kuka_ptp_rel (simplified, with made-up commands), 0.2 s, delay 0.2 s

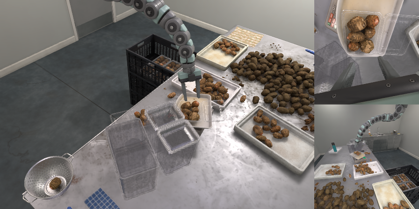R joints -35 31 -33 -8 -19 -14 63, 233 681 261, 17 37 -91, -79 61 9, 60. Torso joints 524. Base. Camera 1091 1124 1146, -56 -44 -71, -63 77 2

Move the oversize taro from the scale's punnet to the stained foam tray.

PTP_REL {A1 -1.67, A2 -0.63, A3 1.69, A4 -0.73, A5 -9.60, A6 2.17, A7 0.03}
